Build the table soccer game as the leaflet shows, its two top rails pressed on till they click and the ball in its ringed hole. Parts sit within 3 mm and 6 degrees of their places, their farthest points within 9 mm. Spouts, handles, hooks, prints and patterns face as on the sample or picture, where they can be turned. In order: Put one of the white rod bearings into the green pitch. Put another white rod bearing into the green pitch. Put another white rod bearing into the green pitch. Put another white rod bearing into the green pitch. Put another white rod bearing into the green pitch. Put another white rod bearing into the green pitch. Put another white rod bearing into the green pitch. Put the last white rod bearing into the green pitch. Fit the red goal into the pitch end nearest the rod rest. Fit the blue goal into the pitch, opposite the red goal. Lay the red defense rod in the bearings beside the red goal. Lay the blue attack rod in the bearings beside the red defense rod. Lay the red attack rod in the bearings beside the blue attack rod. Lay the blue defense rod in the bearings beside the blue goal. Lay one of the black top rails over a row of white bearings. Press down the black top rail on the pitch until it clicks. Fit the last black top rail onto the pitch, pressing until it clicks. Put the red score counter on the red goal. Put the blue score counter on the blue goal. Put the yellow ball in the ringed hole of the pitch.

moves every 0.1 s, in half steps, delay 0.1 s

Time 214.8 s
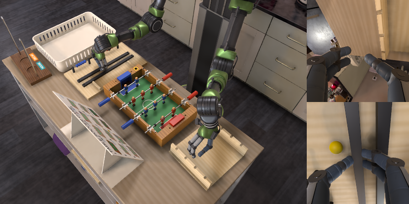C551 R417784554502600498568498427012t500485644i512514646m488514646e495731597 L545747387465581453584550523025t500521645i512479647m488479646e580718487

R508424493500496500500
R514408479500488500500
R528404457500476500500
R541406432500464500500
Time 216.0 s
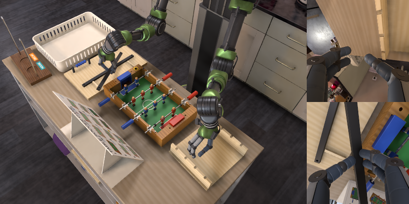C551 R439758516501600500599499486009t500487642i512511646m488516647e501727582 L545747387465581453584550523025t500521645i512479647m488479646e580718487

R580498371497436499500
R580498371499438498500
R580498371499438498500
R580498371500440500500t500522490m500471484
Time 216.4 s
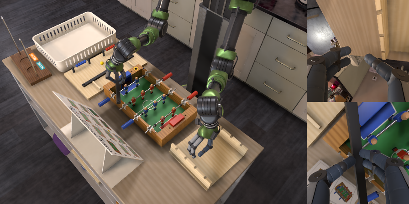C551 R452758495502600501598498522009t500487642i512511646m488516647e504723573 L545747387465581453584550523025t500521645i512479647m488479646e580718487

R578500370497440499500
R578506372497442499500
R573516380497446499500
R565530395497454499500
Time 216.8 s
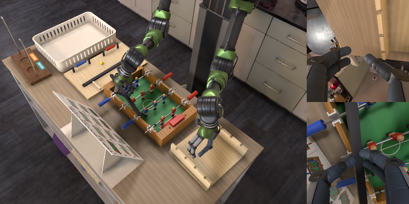C551 R465759473502600502585497553009t500487643i512511646m488516647e506715561 L545747387465581453584550523025t500521645i512479647m488479646e580718487

R550536421497464499500
R533538452497478499500
R517528475497488499500t500522488i500478489m500479490
hold
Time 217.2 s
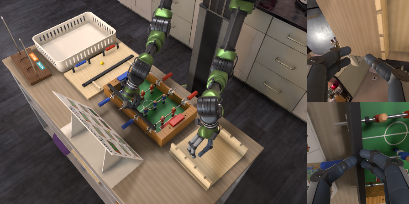C551 R473766460502600502573497569005t500490642i512512646m488512646e508709555 L545747387465581453584550523025t500521645i512479647m488479646e580718487

hold
R501500502
hold
hold
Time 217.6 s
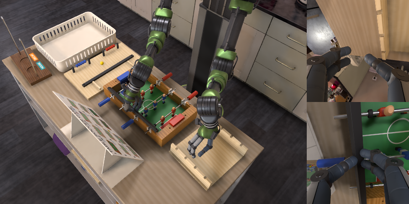C551 R474767459502600502572497569005t500491642i512513647m488513646e508708555 L545747387465581453584550523025t500521645i512479647m488479646e580718487

R499488504
R499478504
R505462509502500499500
R512452517503500497500
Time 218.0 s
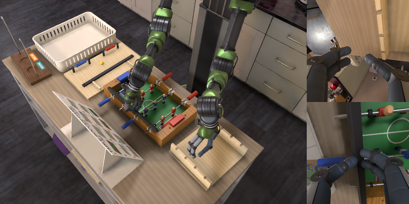C551 R474765459502600502572497569005t500491642i512513647m488513646e508709555 L545747387465581453584550523025t500521645i512479647m488479646e580718487

R529454533508500493500
R545464548513502487500
R562478562518502484500
R571488571521502481500
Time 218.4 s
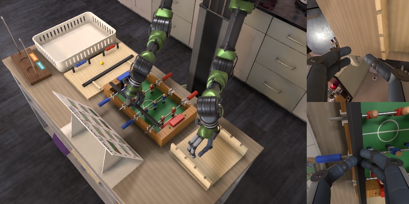C551 R479758464507600506572491568005t500491642i512513647m488513646e509712557 L545747387465581453584550523025t500521645i512479647m488479646e580718487

R578496578522500478500
R578498580524500477500
R579500582524500477500
R579500582524500477500
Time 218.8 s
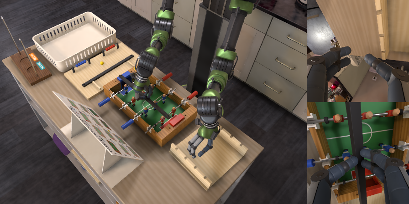C551 R491757476518597518571475566004t500492641i512513647m488513647e513717562 L545747387465581453584550523025t500521645i512479647m488479646e580718487

R579502582524500476500
R579506582524498476500
R579510582524498476500
R578516580522498476500
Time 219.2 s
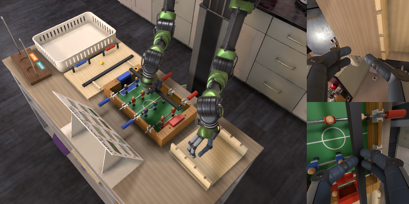C551 R504758489530591530566458562004t500492641i512513647m488513647e515721567 L545747387465581453584550523025t500521645i512479647m488479646e580718487

R569524570519498479500
R557532559515498482500
R539534542513498487500
R523530526508498491500
